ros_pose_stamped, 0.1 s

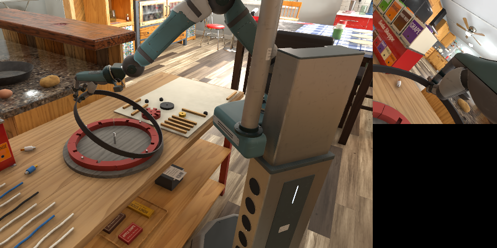R 298 659 204, 18 47 -86, 31 81 50, 0, tips 15 40 124, 17 51 125, 6 45 63. Base. Camera -662 643 617, 80 -34 -49, -37 -93 5
pose: {position: {x: 0.2984, y: 0.6587, z: 0.2039}, orientation: {x: 0.176, y: 0.949, z: 0.255, w: 0.049}}
gripper: {position: 0.0000}
thumb: {thumb_x: 0.0154, thumb_y: 0.0402, thumb_z: 0.1237}
index: {index_x: 0.0167, index_y: 0.0510, index_z: 0.1254}
middle: {middle_x: 0.0064, middle_y: 0.0448, middle_z: 0.0625}
base: {forward: 0.0000, left: 0.0000, turn_left: 0.000}

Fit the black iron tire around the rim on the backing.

pose: {position: {x: 0.3066, y: 0.6795, z: 0.1619}, orientation: {x: 0.179, y: 0.966, z: 0.185, w: 0.037}}
thumb: {thumb_x: 0.0225, thumb_y: 0.0811, thumb_z: 0.0978}
index: {index_x: 0.0250, index_y: 0.0145, index_z: 0.1022}
middle: {middle_x: 0.0064, middle_y: 0.0448, middle_z: 0.0624}
base: {forward: 0.0000, left: 0.0000, turn_left: -0.001}
